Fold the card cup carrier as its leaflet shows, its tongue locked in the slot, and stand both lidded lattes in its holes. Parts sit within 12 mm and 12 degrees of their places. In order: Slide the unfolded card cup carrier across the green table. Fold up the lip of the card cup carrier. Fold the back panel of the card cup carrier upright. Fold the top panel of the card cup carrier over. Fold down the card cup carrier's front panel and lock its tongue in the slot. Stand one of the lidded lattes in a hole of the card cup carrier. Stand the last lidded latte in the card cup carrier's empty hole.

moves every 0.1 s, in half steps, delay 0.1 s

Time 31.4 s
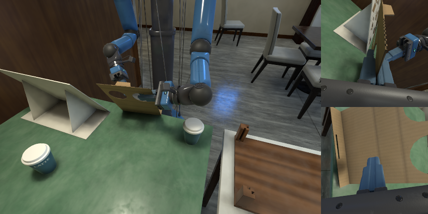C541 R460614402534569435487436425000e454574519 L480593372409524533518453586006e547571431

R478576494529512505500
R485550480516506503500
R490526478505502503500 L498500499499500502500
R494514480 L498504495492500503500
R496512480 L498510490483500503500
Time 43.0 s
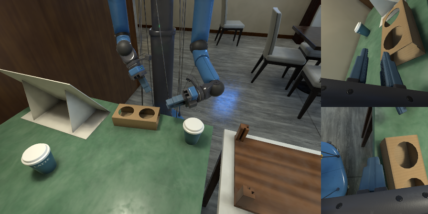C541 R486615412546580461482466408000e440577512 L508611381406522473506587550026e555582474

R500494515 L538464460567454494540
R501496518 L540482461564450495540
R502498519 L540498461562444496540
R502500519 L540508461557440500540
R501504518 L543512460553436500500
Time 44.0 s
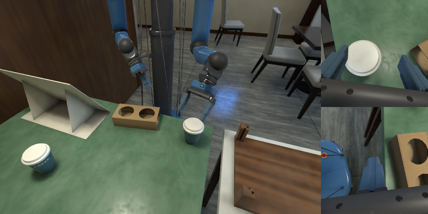C541 R486616420546580461481466408000e436573520 L530609360457572445426507567094e555582472

R500506504 L517508488515472500500
L510504493508486502500
L503502499502494501500
hold
hold
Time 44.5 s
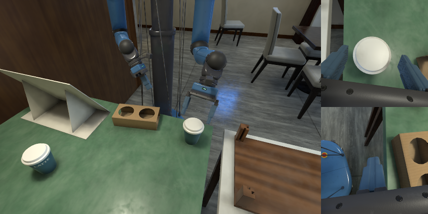C541 R486617421546580461482466408000e435572520 L534611358466576445415500552094e555582469

L496510494
L493524486
L491536481
L492542483
L494536489
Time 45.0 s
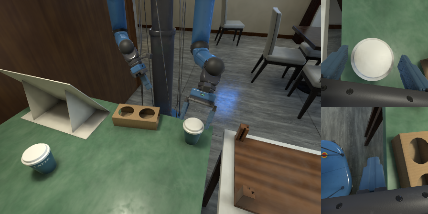C541 R486617421546580461482466408000e435572520 L532617355466576445415500552094e555582467

L496526494
hold
hold
L500500500
hold
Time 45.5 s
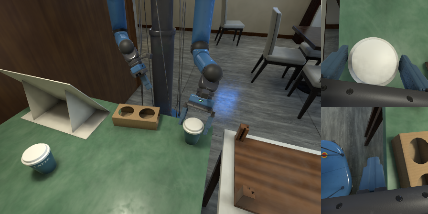C541 R486617421546580461482466408000e435572520 L531622354466576445415500552094e555582466

L500500500500500500476
hold
hold
hold
hold
hold
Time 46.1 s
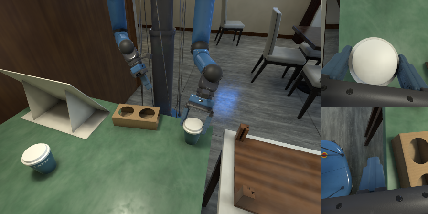C541 R486617421546580461482466408000e435572520 L531622354466576445415500552083e555582466

L500498500
L497484501500502500500
L495468502
L489446506500504500500
L478428514500508500500
L457424526500516500500
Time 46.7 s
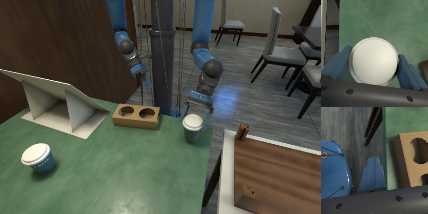C541 R486617421546580461482466408000e435572520 L530616354465577446416500554082e554582465

L437430535500522500500
L422450543500528500500
L414470548500532500500
L411486553502532501500
L410494555502532501500
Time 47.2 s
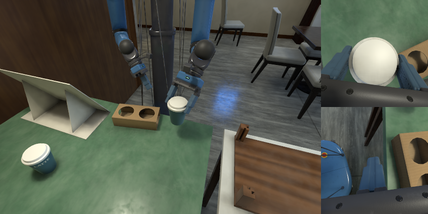C541 R486617421546580461482466408000e435572520 L513601364455577454429500571082e553582465

L409500553500534500500
L411504553500534500500
L420506549499530502500
L431506543499524502500
L450506532501518503500
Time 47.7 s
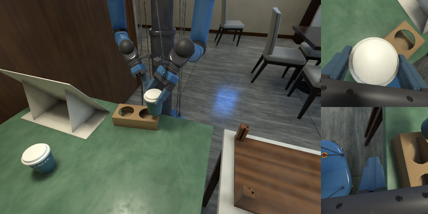C541 R486617421546580461482466408000e435572520 L489601378444577470453500588082e551582466

L467506520501512503500
L484502510499506502500
hold
hold
hold
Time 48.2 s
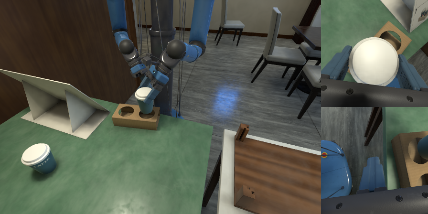C541 R486617421546580461482466408000e435572520 L481602384440576476462500592082e550582466

L500510500
L500522500
L502532501
L502540501
L502546501
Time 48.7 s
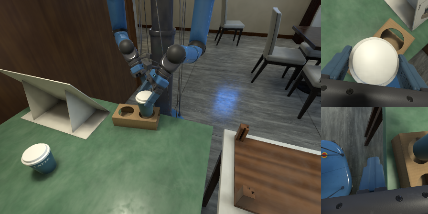C541 R486617421546580461482466408000e435572520 L481608383440576476462500592082e551582467

L500548500
L500542500
L501534503
L501522503
L500514500500500500514
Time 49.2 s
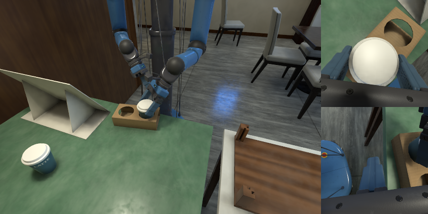C541 R486617421546580461482466408000e435572520 L481620383440576476462500592082e552582469

L500506500
hold
hold
hold
hold
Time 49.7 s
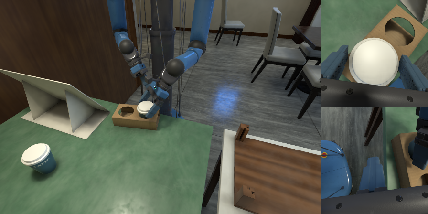C541 R486617421546580461482466408000e435572520 L481621383440576475462500592094e552582469

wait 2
L509486504
L518470508
L529454514
L535442514
L539436516
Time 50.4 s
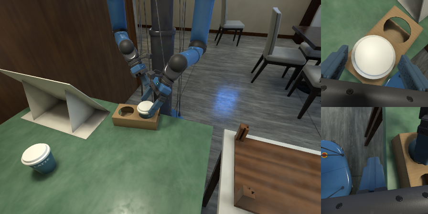C541 R486617421546580461482466408000e435572520 L485615385440576475462500592094e553582471

L541434517
L539438516
L533448513
L524462509
L515474507
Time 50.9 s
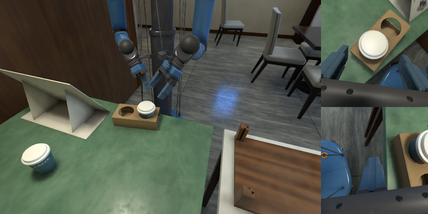C541 R486617421546580461482466408000e435572520 L495598389440576475462500592094e555582475

L507486503
hold
hold
hold
L509500476501494498500
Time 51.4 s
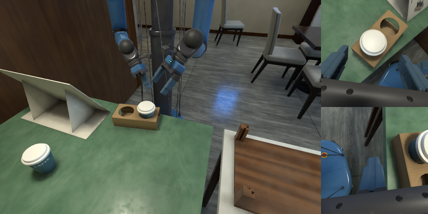C541 R486617421546580461482466408000e435572520 L497595390440576476462500592094e555582474

L520500448501488498500
L530502421501482498500
L539506401501476498500
L544508390501472498500
L547510385501470498500
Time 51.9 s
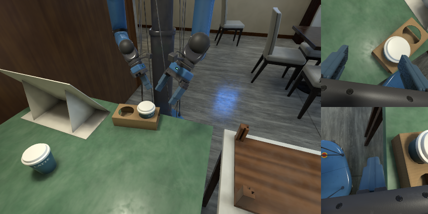C541 R486617421546580461482466408000e435572520 L505596371446577467448499585094e552581464

L546512382501470498500
L546514382499470497500
L548516383498470499500
L548520383498470499500
L547522385498468499500
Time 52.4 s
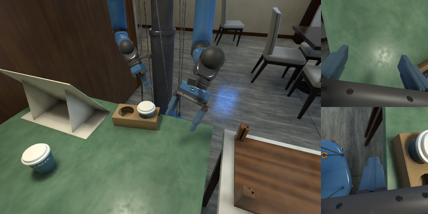C541 R486617421546580461482466408000e435572520 L518600339457578455426499568094e551577444

L546522387497470501500
L544522397496472500500
L537520411496476500500
L526516435497482501500
L518510457498488499500
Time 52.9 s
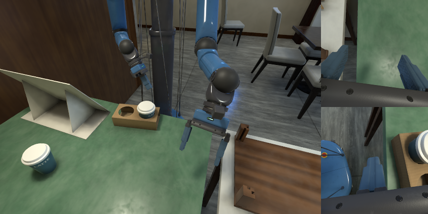C541 R486617421546580461482466408000e435572520 L529606311469577444412499548094e552567425

L509504480498494499500
hold
L499500502
hold
hold
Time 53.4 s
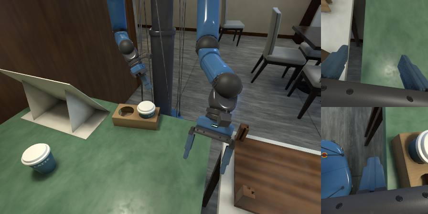C541 R486617421546580461482466408000e435572520 L530607307471577442410500544094e552564421

B501500494
B502500483
B503500471
R498500499 B505500460
B506500450
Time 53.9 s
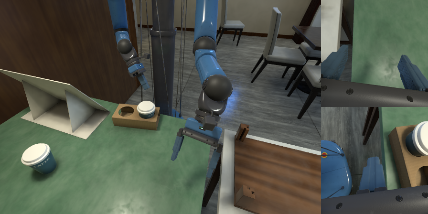C541 R481617421544580458476466409000e436572523 L518607305468576444413500550094e548564418

B507500441
B507501434
B508501429
B509500425
B509500424
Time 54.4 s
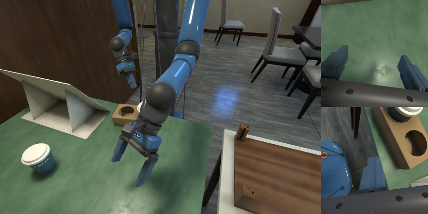C541 R463617425532580449454466418000e444572533 L470607303455577454428500569094e528564406

B509500424
B508500427
B508500431
B507500438
B506500446
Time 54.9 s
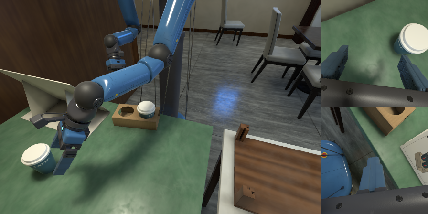C541 R443617434517580442434466434000e455572544 L417607314444577468450500587094e501564398

B505500456
B504500466
B503500478
B501500490
hold
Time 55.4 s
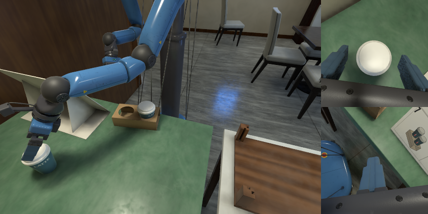C541 R435617440509580440425466443000e462572548 L393607325441577475462500592094e485564397

hold
hold
hold
hold
L496510501
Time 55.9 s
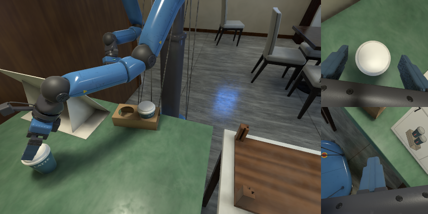C541 R435617440509580440425466443000e463572548 L393607325440577476462500592094e485564397

L496522499
L491536498
L489542497
L489542497
L489540497
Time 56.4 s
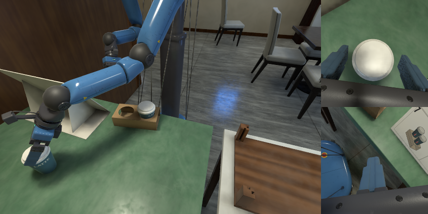C541 R435617440509580440425466443000e463572548 L391616325440577476462500592094e483563395

L491532496
L495518497
L498508501
hold
hold
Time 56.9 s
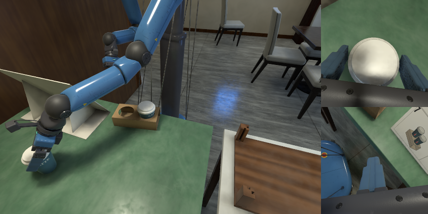C541 R435617440509580440425466443000e463572548 L389622324440577476462500592094e480560393

hold
L500500500500500500476
hold
hold
hold
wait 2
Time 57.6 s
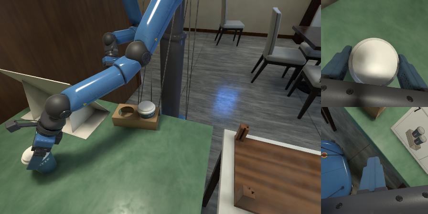C541 R435617440509580440425466443000e463572548 L389622324440577476462500592082e480560393

L502496499
L502484499
L505466494
L517444487
L532428480
L556428484500502500500
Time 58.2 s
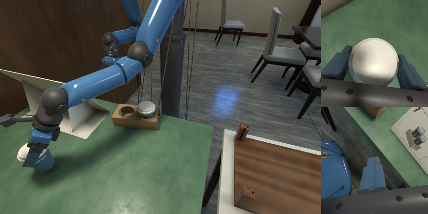C541 R435617440509580440425466443000e463572548 L392613322441577476462500592082e482561394

L576436495
L588456522500502500500
L592474550500504500500
L591486569
L586490575500504500500
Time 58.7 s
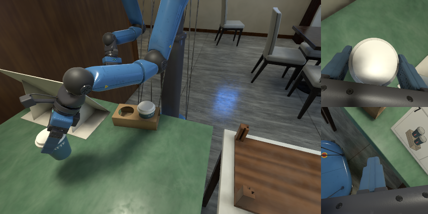C541 R435617440509580440425466443000e463573548 L414601328440577477464500593082e496571401

L583496578500504500500
L582500580500504500500
L580502583502504499500
L577500586502504499500
L572502589500504500500
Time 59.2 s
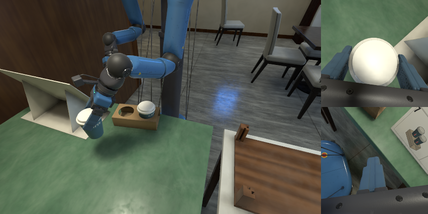C541 R435617440509580440425466443000e463573548 L437600349440577479467500594082e513581422

L567504593500504500500
L562504599501504502500
L553504601501504502500
L538506595500504500500
L525508586
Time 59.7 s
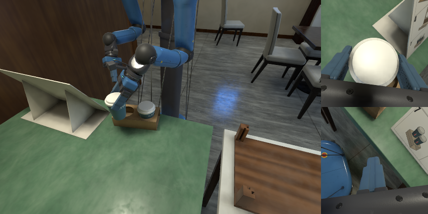C541 R435617440509580440425466443000e463573548 L453601375439576480470500595082e531581447

L513506565502502499500
L504504543
L500502521
hold
hold
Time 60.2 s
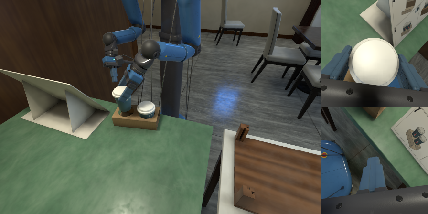C541 R435617440509580440425466443000e463572548 L456603388439577481471500596082e542577457

hold
L501508502
L501520504
L502532501
L502542499
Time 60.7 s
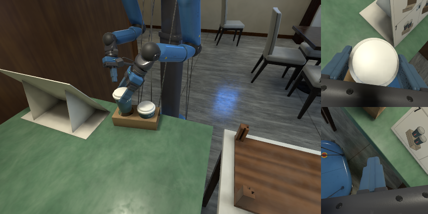C541 R435617440509580440425466443000e463572548 L455606388439577482471500596082e542577458

L500546500
L501548502
L501542502
L500534500
L502522499
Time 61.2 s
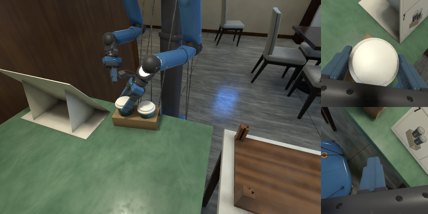C541 R435617440509580440425466443000e463572548 L455618388439577482471500596082e544576459

L502512499500500500514
L501506502
hold
hold
hold
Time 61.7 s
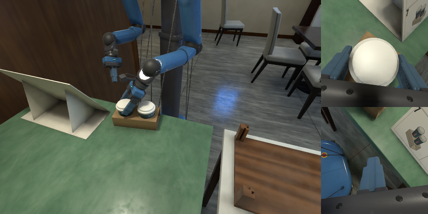C541 R435617440509580440425466443000e463572548 L456621388439577482471500596088e544576460

hold
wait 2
L507480502
L516458504
L523436506
L528420509
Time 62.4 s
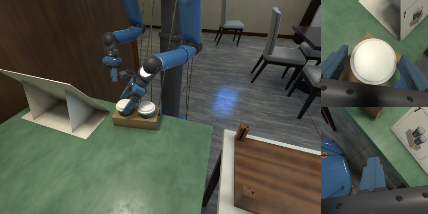C541 R435617440509580440425466443000e463572548 L457617389439577482471500596094e544576461

L528418509
L525426507
L518444505
L512462505
L506482500
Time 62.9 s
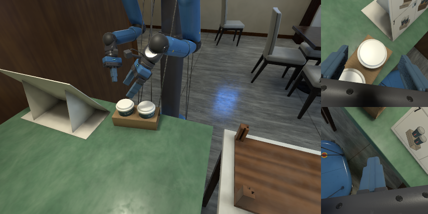C541 R435617440509580440425466443000e463572548 L464597391439577482471500596094e543575465

L502494499
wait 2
R500500500500500500540
R500500500500500500540
R500500500500500500540
R500500500500500500540
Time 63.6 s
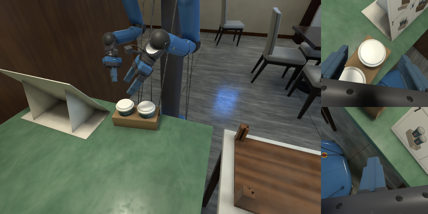C541 R435617440509580440425466443000e463572548 L465595391439577482471500596094e542575465

R500500500500500500540
R500498500500500500540
R500498500500500500540
R500500500500500500540
R500500500500500500539
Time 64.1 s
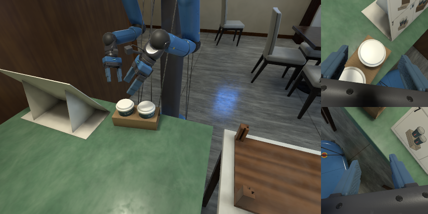C541 R435617440509580440425466443062e463572548 L465595391439577482471500596094e542575465

hold
hold
hold
hold
hold
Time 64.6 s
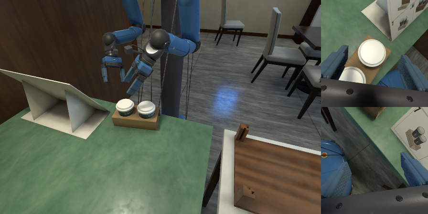C541 R435617440509580440425466443094e463573548 L465595391439577482471500596094e542575465

hold
hold
hold
hold
hold
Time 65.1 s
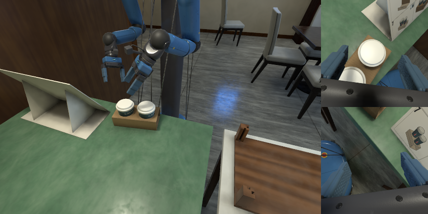C541 R435617440509580440425466443094e463573548 L465595391439577482471500596094e542575465

done
